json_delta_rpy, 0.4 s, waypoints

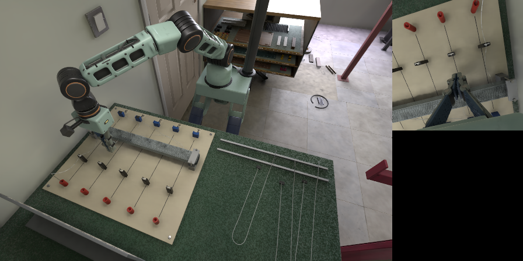R 618 -247 57, 4 0 -100, 0 -100 0, 0. Base. Camera 873 201 644, -58 -23 -78, -35 94 -2

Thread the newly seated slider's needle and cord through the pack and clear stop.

{"arm": {"position": {"x": 6.2, "y": 0.2, "z": 0.5}, "rotation": {"roll": 0.0, "pitch": -0.1, "yaw": 0.0}, "grip": 0.11}, "base": {"forward": 0.0, "left": 0.1, "turn_left": 0.0}}
